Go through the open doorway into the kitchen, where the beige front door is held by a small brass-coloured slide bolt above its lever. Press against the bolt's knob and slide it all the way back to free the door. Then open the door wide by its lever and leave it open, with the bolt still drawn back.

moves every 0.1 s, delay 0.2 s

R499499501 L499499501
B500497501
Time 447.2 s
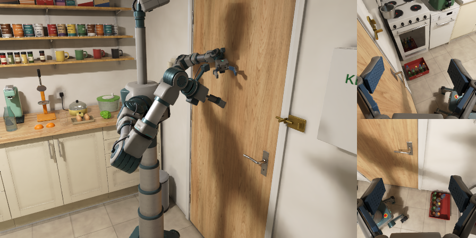C519 R533567500567552553563499422096e453603456 L565561621516541410401512489096e502557726

B500491505
B501481511
B501472516
B501463521
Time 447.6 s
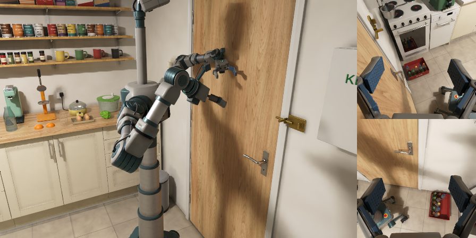C519 R533566501566553553563499422096e453603454 L565562622516541410401512488096e501557725

R495501489 B502455525
B503447529
B503442532
L499498496 B503438535
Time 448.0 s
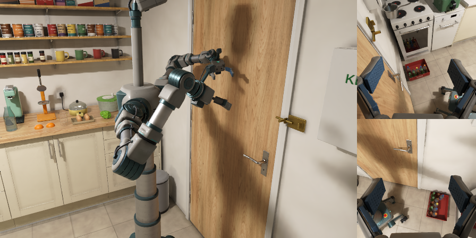C519 R536566491563553557568498426096e457603440 L560562614521540411402512482096e490556712

B503435537
B504433539
B504432539
B504431539
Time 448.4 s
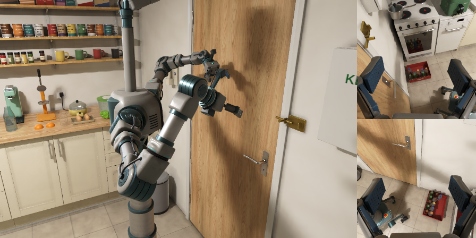C519 R541567470556552564576499435096e468603415 L551561594532541415405512471096e472556689

B504433538
B504436536
B503440533
B502445530
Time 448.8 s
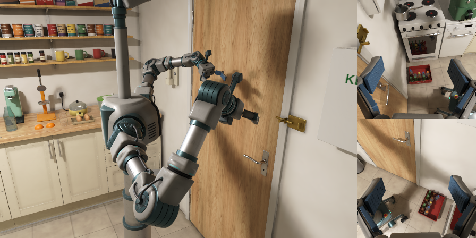C519 R550567452548552570583499444096e485603389 L545561577542541419409512460096e455557662

B502452527
B502460523
B502469518
B501478513
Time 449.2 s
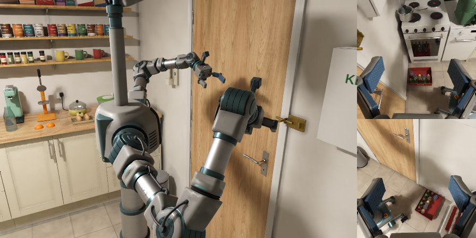C519 R557567439542552574587499451096e499603370 L542561563548541423413513453096e444558639

B500487508
hold
hold
hold
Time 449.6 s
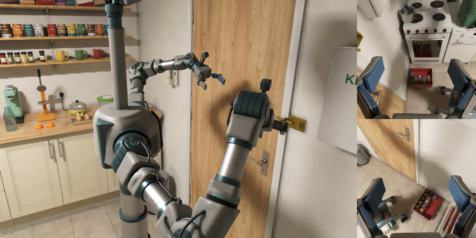C519 R561567434539552576589499455096e507602362 L541561557551541425415512449096e439559629

hold
hold
hold
hold
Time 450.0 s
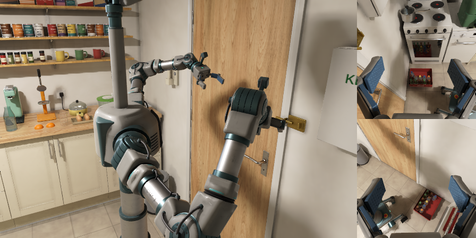C519 R561566436539552576589499455096e507603362 L540561560551541424415512449096e440558629

hold
hold
hold
R503501512500501500460 L496506507496499499500
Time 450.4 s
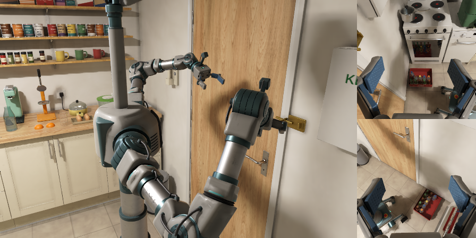C519 R561567435539552576589499455096e506603361 L540561558551541425415512449096e440557628

R508504524499503501460 L494514514491498499500
R513506537498504501460 L494521520488495500500
R516507546498505501460 L495524522486492502500
R516507546499506501460 L497523516487491504500e513597510
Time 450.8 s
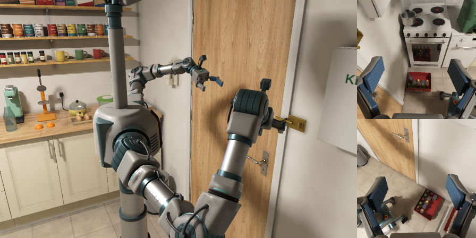C519 R563568439540553575588499453089e510603364 L539564560553536423416510447096e438565631

R514507541499506500460 L500520511489490505500
R515508539499505500468 L502520511490488506500
R516508541499505501500 L501519509490488507500
R516509543499506501500 L501519507489487507500
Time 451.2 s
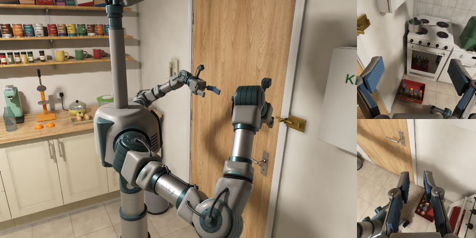C519 R571572461545556569584499446014e522602374 L539576568563523426425492434096e442602635

R517509545499507500500 L503520507489487507500
R517509546499507500500 L505520507489487508500
R517510546500506500500 L506520507489487509500
R518510546500506500500 L506520507489487508500
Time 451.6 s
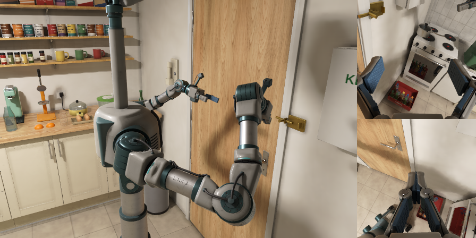C519 R577576478549558565580499440000e534601388 L540584572573518434438476425096e438618631

R518509546499507500500 L507520507489487508500
R517509545499507500500 L508520506490487509500
R517510545500507500500 L508521506490487509500
R517510545500507500500 L508521505489487508500
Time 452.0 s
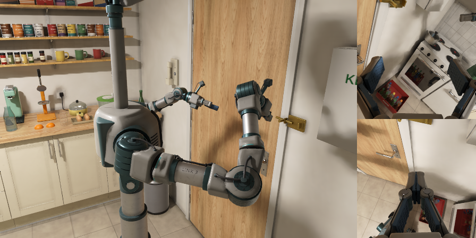C519 R586581501555560558573499432000e542599406 L544595576583518448460453421096e433622629

R517510545500507500500 L509520505489487508500
R517510545501507499500 L510521505489488509500
R517510545501507499500 L510521506489488509500
R517510545501507498500 L511521506488487509500
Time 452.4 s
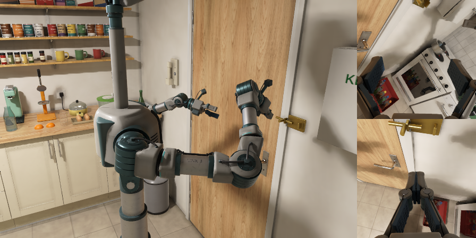C519 R593586519559561553567499426000e547597425 L548603579589521459479439424096e432624628

R517510545502508498500 L511521505488487509500
R515510542502508498500 L511520504489488508500
R513508537502507497500 L510518504491490507500
R510507530503506496500 L508514503492492506500
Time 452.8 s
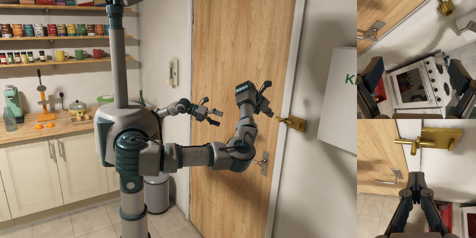C519 R601591542566559546558499418000e547595445 L554614582592527473504423436096e436629626

R507505521503505496500 L505510501494494504500
R503503511502504498500 L502505499497496502500
R501500502502502499500 L500501498
hold
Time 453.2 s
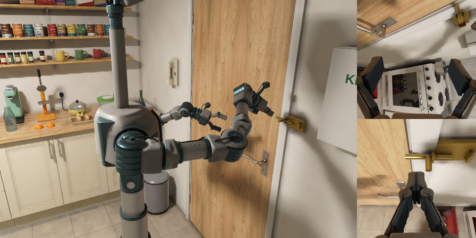C519 R605594555572556542551499414000e544594460 L558621584593531479516418446096e441637623

R499499497
hold
hold
hold
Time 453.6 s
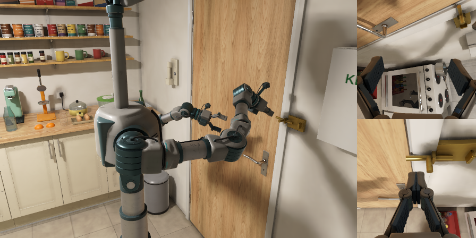C519 R606595556573554542550500413000e543594461 L558621584593532481517417446096e441638622

R498497497 L498497498
hold
R498497497 L498497498
R498498498
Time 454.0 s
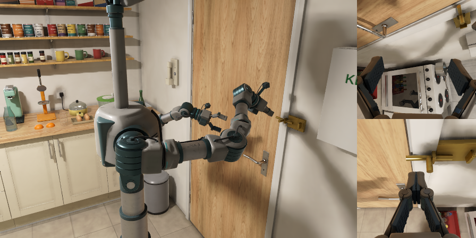C519 R606594555573554542550500413000e543594461 L558621584593532481517417446096e441638622

hold
hold
R498501502 L501502499498498502500
R497504507e497496507 L505508501495496503500
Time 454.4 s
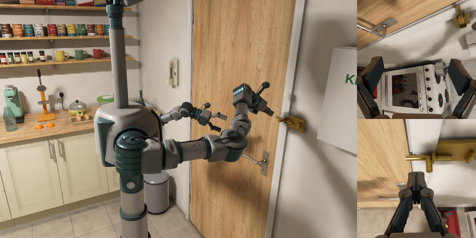C519 R606594555573554542550500413000e543594460 L558621583593532481517417446096e441638622

R503509510e496495511 L509514503492493505500
R512513510e495495514 L512520504489491507500
R516514507e496493513 L514523505488490508500
R514509504 L515522505488489507500
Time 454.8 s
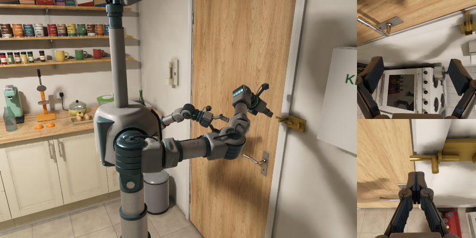C519 R606597558573554542550500413000e543593463 L560625584592535484524415453096e444641620

R511504499 L514522504488489507500
R507501495 L513522504489489508500e517514486
R505500491 L513522504489489508500e517512486
R505499487 L514522504488489507500e517512484
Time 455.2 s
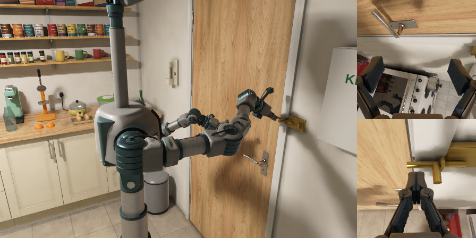C519 R613602561573555542550500413000e541591466 L568637588589544491541412478096e450649613

R506498483 L514522505488489507500
R507498481 L513522505489489508500
R509498479 L513522504489488508500
R509498479 L514522504489488507500
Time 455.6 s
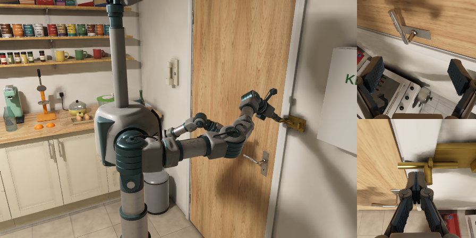C519 R616602556573554542550500413000e543592463 L574647590585553497553415501096e457654606

R508498480 L513520504490489506500
R507498483 L511517503491491506500
R505498486 L508512502493493505500
R504498489 L505509501495494503500
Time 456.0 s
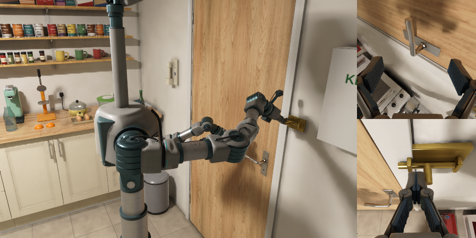C519 R620602549573554542550500413000e544593457 L580658593579561501559423524096e465659599

R502498492 L502504501497496502500
L500500499
hold
hold
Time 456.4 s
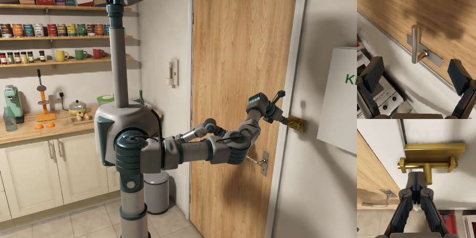C519 R621602547572554543551500414000e545593454 L582661594576565502561428533096e469660596

hold
hold
hold
L500498496
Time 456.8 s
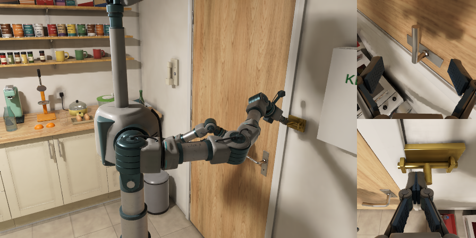C519 R621602547572554543551501414000e545593454 L583661594576565502561428534096e469660596

L500497495
hold
hold
hold
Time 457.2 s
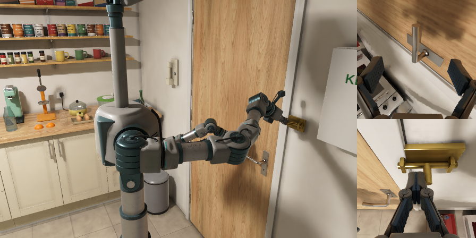C519 R621602547572554543551501414000e545593453 L583661594576565502561428533096e469660595

R491499493 L506504497500500500460
R479499492 L513512496500500500460
R467502488 L519518495501500499460
R460507484 L522520496501500499461
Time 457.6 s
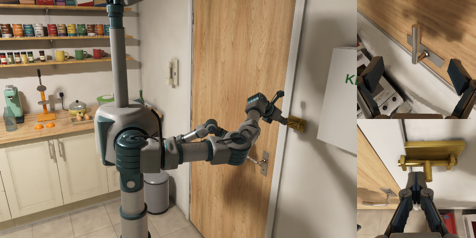C519 R620602547572554542550500414000e545593452 L584662593576565502561428534095e470660595

R464514477 L522520497
R474521470499499501540 L520517499
R484526466499498501540 L515513500
R491528464499498501540 L510508500500500500460
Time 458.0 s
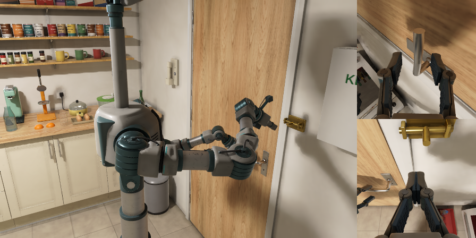C519 R604607537573554542550500413000e547599441 L594672592576565502561428533046e476660590

R494529462499499501540 L504503500500500500460
R495530462499498501540 L501499499499500499462
R495530462500498501540 L499502498494500497500
R496529461500498501530e488513463 L499507497489500494500
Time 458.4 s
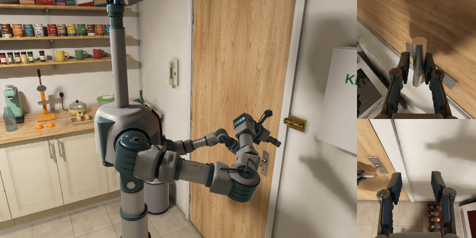C519 R601618524572555543552500414047e545607424 L599676592576565502561428533021e479660589

R497529462e486511463 L500511497486500492500
R497529462499498501500 L500511495484500492500
R497530462499498501500 L501511494484501492500
R497530461 L501511493484501492500e495503498
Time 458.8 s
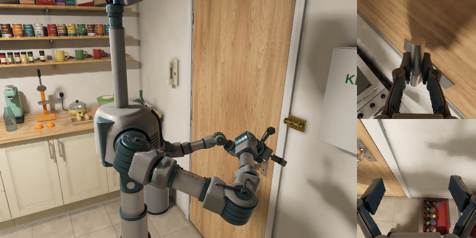C519 R600633506570556545554500416096e540614407 L599679592583556491553429546015e476662588

R496529461500498501500 L502510492484500492500e497503497
R497529461 L502509491484500492500
R497529461500498500500 L502508490485500492500
R496529461499498500500 L500506489486500493500
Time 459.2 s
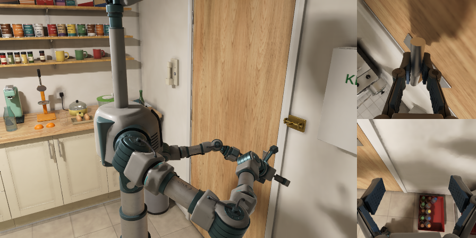C519 R599646490568557547557500418096e531619392 L600683591589539478544436564015e473664587

R496529461499498501500e481499477 L490503487492502497500
R496529461500498501500e481497478 L477500484498504500500
R495529460500498501500e481498480 L461498481504506503500
R495527461e483498483 L451496479508507504500
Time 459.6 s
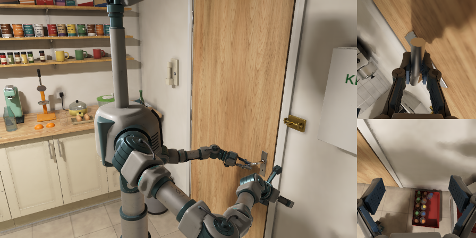C519 R598658476566558548559499419096e522620380 L599686588592528472539443573015e471666583

R496525465500499500500 L447495480510508505500
R497521470500498500500 L448495482511508505500
R498517477 L449494484512508505500
R499512484 L449495486512508504500
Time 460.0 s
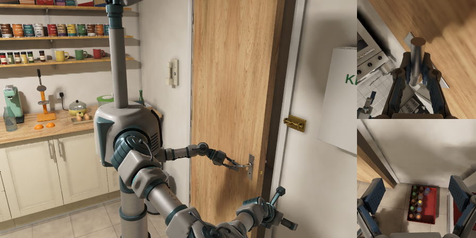C519 R596671459564558550561500421096e513619371 L576684581587536466550438561015e452668589

R499506491 L448495487512508504500
L448495488513509504500
L447494490513509503500
L447495491513509503500e459476514
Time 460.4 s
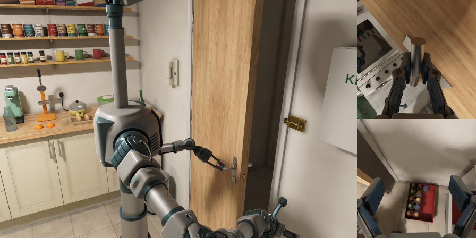C519 R596676453564558550562500421096e510619369 L554681577580548464560432543015e433663595

L447495492512508502500e459472513
L448496493510508502500
R499499498 L452498494508508501500
L459499494505507501500
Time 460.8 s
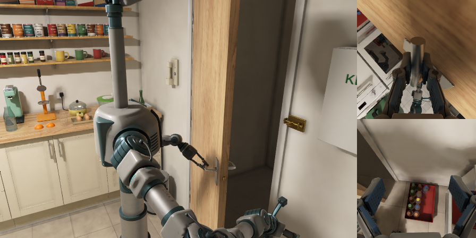C519 R596676454564558550562500421096e510619369 L531679575574556463566429524015e413652601

L469500494504506501500
L479500494503504501500e485484502
L490501494e494492502
Le500499501
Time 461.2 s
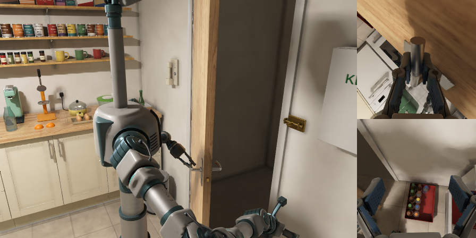C519 R596676454564558550562500421096e510619369 L515678576571559461568428515014e398641602

hold
hold
hold
R499499498500500500500
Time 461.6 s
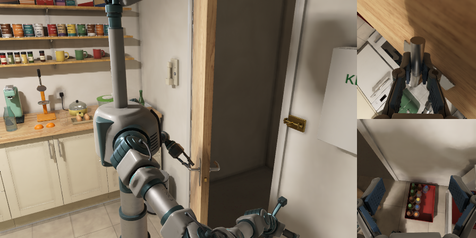C519 R596676454564558550562500421096e510619369 L513678576570559460568428514014e396638603

hold
L499501494 B499499500
L500501493
L501501493502502500500 B498500501
